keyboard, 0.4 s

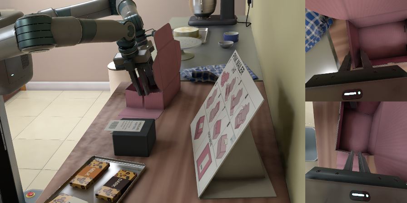R -68 544 1432, 21 96 21, 94 -14 -32, 18. L -27 582 1656, 28 95 -9, -33 1 -95, 32. Base. Camera 619, -2 38 93, 100 6 0

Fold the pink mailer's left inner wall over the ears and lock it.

R> a3 r42 w6 k1 q7 l1 z3 L> d2 r3 w8 k2 l4 x15
